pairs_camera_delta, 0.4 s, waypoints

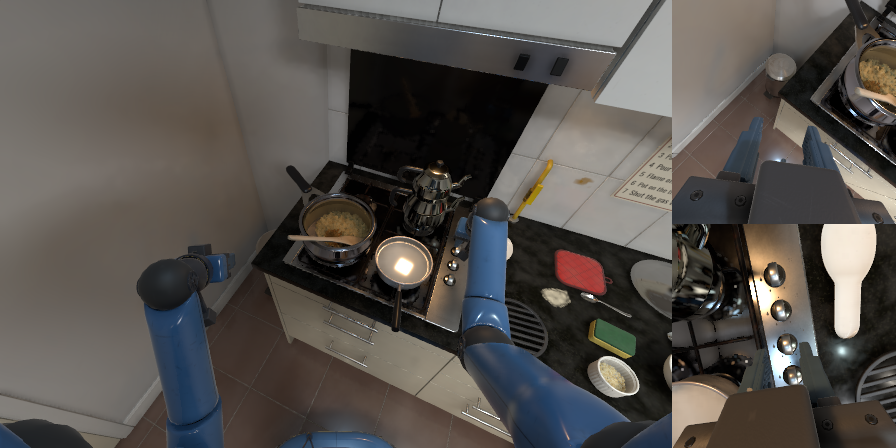R 392 62 902, 13 39 91, 91 32 -27, 34. L -263 83 666, -6 -3 100, 100 -7 6, 46. Base. Head 0 50. Camera 911, 0 -65 -76

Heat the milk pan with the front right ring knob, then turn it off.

R: position x=+4 y=+0 z=+5 rotation rx=-0.2 ry=-0.3 rz=+0.2 | L: position x=+4 y=-3 z=+3 rotation rx=-0.2 ry=-0.2 rz=+0.1 | base forward=+2 left=-2 turn_left=-0.1 | head pan=+0.2 tilt=-0.1
